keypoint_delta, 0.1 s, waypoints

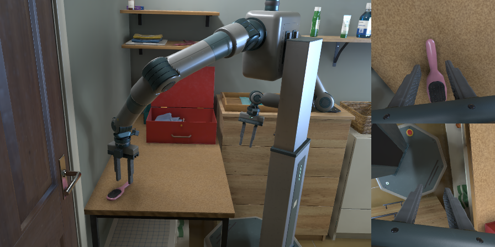R 343 696 1622, -15 98 -13, -95 -11 30, 44. L -252 724 1264, 0 100 0, 92 0 -40, 51. Base. Camera 1548, 1 34 94, 100 -2 0

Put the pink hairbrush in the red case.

R500500499498501502498500502 L499521501501501499502501500 B500500500
